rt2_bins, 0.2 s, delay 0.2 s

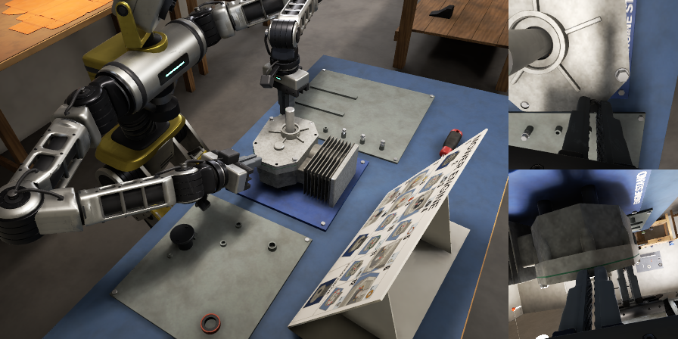R 378 -89 934, 18 91 -37, -98 19 0, 5. L 367 103 947, 1 0 -100, -96 28 -1, 9. Base. Camera 770 -687 1577, -40 61 -68, 87 49 -7

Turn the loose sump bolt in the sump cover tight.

0 128 128 128 128 128 128 238 128 128 128 128 129 36 255 128 128 128
